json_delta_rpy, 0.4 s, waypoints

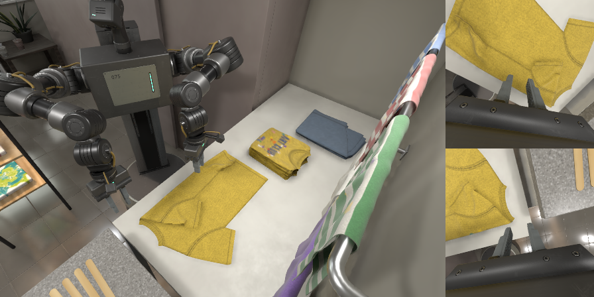R 653 -155 964, 25 7 -97, 40 -92 4, 32. L 595 133 963, 13 1 -99, 75 -66 9, 29. Base. Camera 1141 -46 1649, -62 31 -72, 41 91 4

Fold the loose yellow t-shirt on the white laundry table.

{"right": {"position": {"x": -1.0, "y": 2.6, "z": 0.0}, "rotation": {"roll": -0.2, "pitch": 0.0, "yaw": 0.0}}, "left": {"position": {"x": -1.0, "y": 2.6, "z": 0.0}, "rotation": {"roll": 0.0, "pitch": -0.1, "yaw": -0.1}}, "base": {"forward": 10.4, "left": -0.2, "turn_left": -0.3}}
